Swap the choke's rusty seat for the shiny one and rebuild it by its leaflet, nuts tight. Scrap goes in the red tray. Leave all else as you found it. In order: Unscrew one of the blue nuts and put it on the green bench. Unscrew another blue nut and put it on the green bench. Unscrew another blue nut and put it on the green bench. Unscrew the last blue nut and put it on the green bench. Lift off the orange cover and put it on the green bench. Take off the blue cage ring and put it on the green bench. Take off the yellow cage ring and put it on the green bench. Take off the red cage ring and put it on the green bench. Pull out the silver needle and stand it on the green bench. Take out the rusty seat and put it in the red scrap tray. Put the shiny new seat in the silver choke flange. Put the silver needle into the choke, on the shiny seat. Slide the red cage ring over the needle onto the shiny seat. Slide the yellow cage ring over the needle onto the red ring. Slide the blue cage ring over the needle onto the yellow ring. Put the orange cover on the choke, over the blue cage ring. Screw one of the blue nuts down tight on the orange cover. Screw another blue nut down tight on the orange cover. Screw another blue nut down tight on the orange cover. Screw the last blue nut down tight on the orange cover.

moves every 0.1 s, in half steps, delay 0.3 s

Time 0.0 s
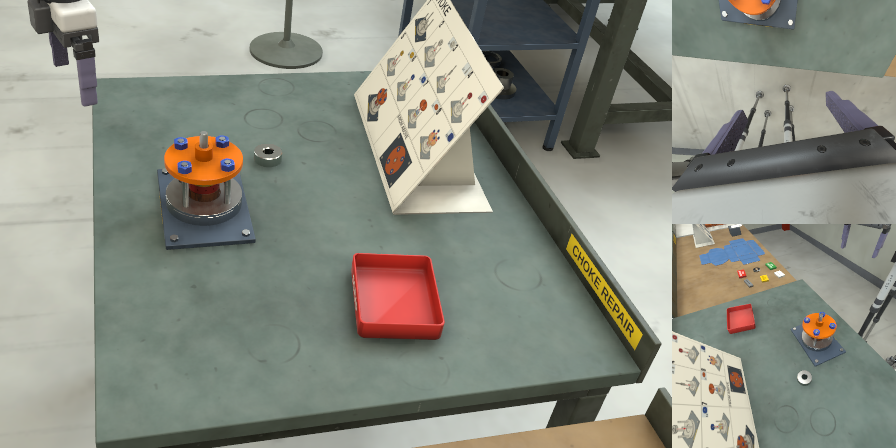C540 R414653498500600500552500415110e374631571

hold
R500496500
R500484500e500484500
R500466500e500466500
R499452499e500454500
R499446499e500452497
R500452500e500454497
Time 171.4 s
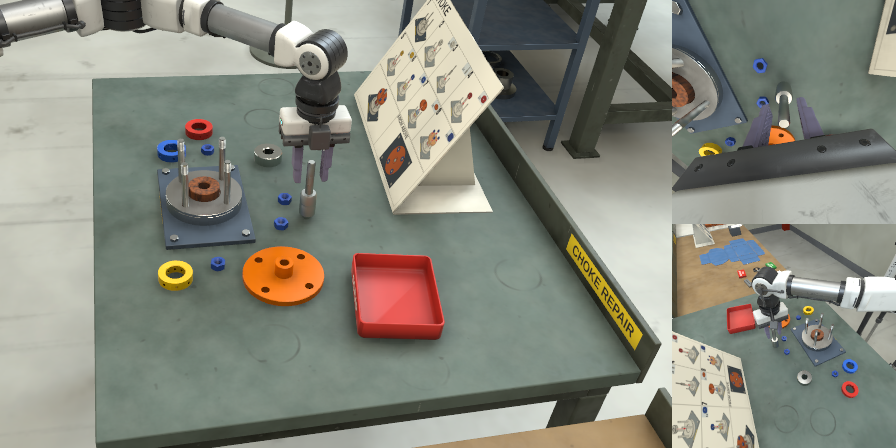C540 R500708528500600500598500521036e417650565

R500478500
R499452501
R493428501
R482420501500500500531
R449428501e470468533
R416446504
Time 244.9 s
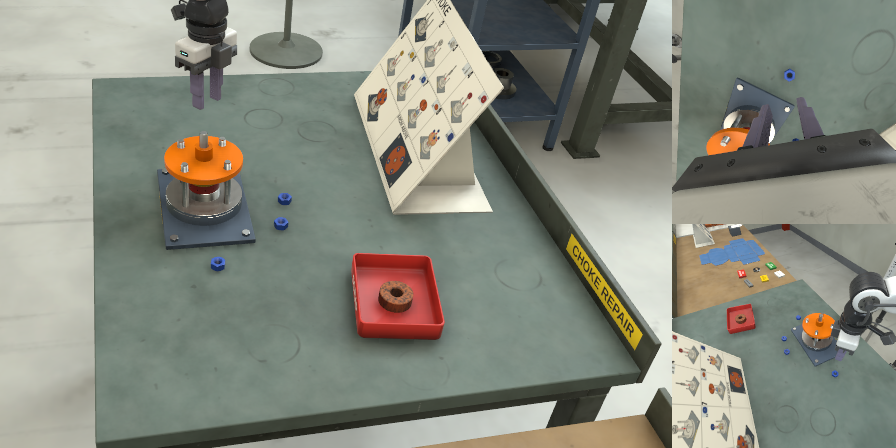C540 R452704571500600499550501587036e366640599

R500536500500488500500
R500518500500494500500
R500506500
hold
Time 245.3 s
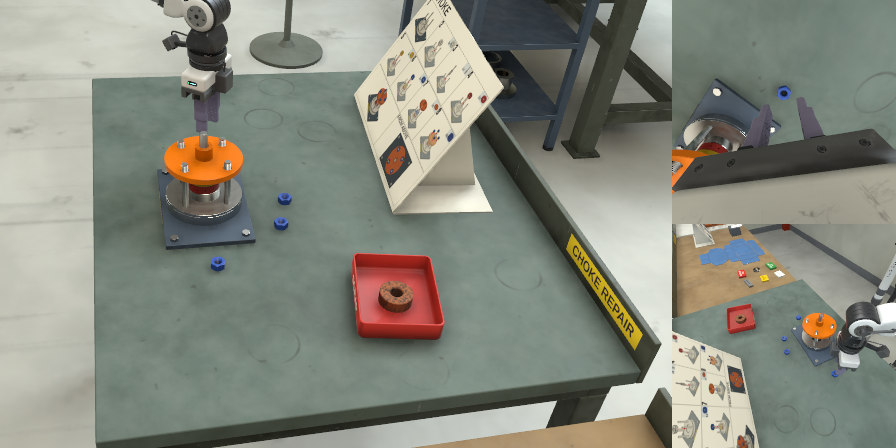C540 R451716573500600500534500594036e366645600

hold
hold
R500518500
R500536500500502500500
R500546500
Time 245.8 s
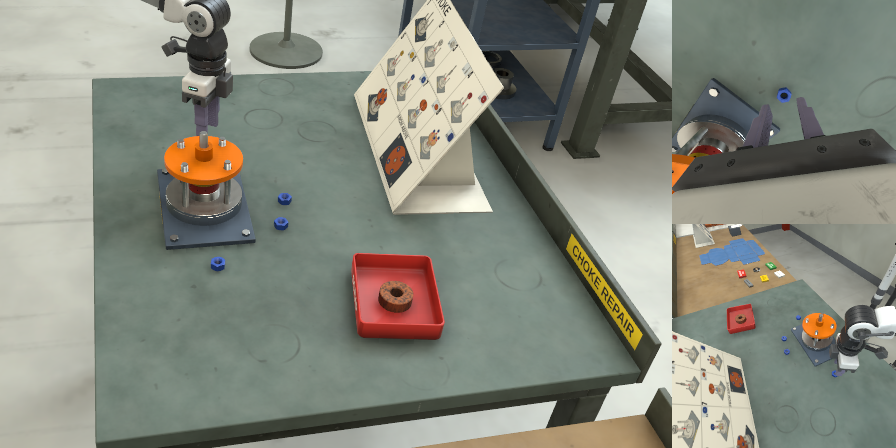C540 R451717573500600500533500594036e366646600

R500544500
R500536500
R500526500
R500512500
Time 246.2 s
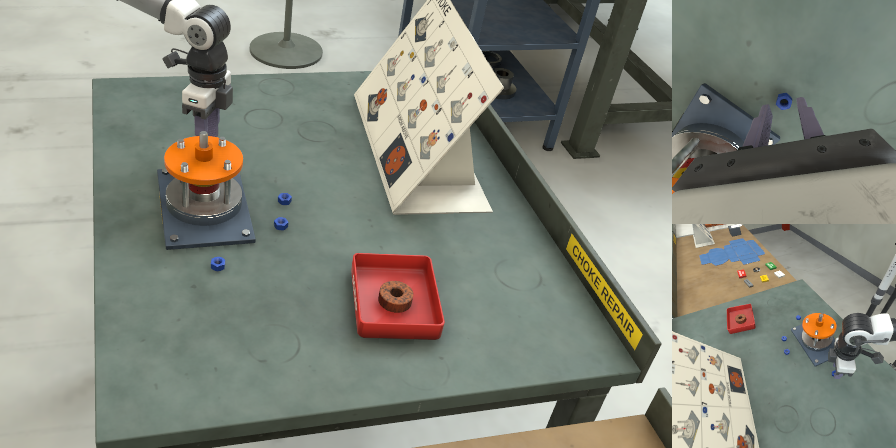C540 R451724573500600500534500594036e366649600

R500504500
hold
R500500500500500500464
hold
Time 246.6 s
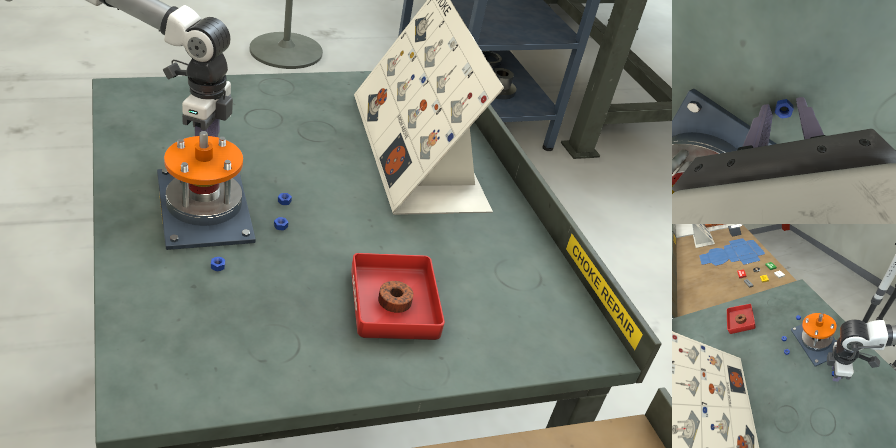C540 R451729573500600500534500594036e367652601

hold
hold
hold
hold
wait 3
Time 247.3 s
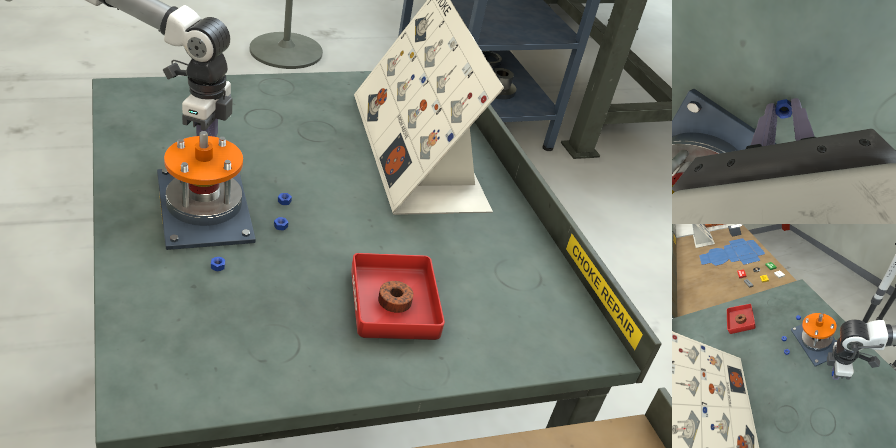C540 R451729573500600500534500594021e367652601

hold
R500474500500494500500
R500442497500484500500
R500410492500466500500
R498390483500450500500
R497382467500434500500
R496386452499424501500
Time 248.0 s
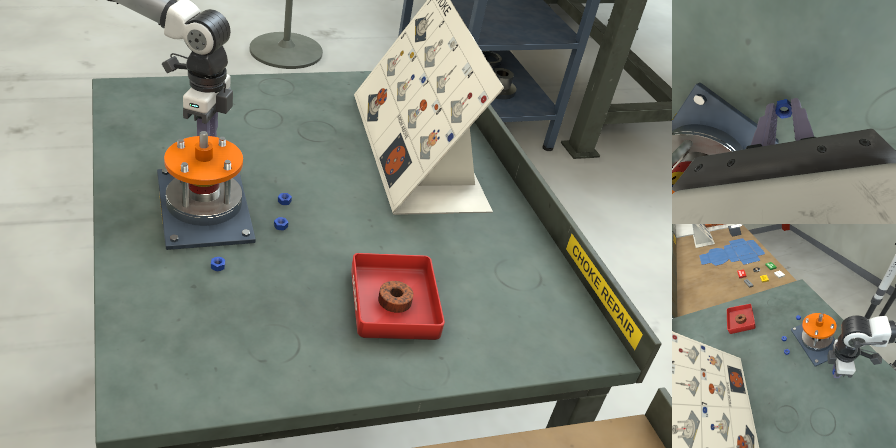C540 R452723573500600500529500596021e366648600

R497400429499412501500
R495414412499402501500e521432473
R494436396499396501500e528434466
R493456386500394500500e537444463
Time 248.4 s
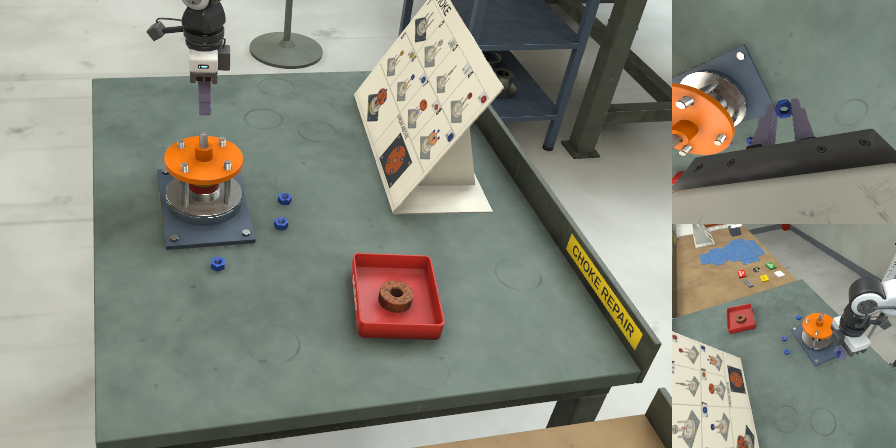C540 R451699566501600500484500599021e366634598

R494474381500398500500e547468468
R494488384499402501500e558502477
R494504399499414501500e563538488
R496518416499426501500e563556494
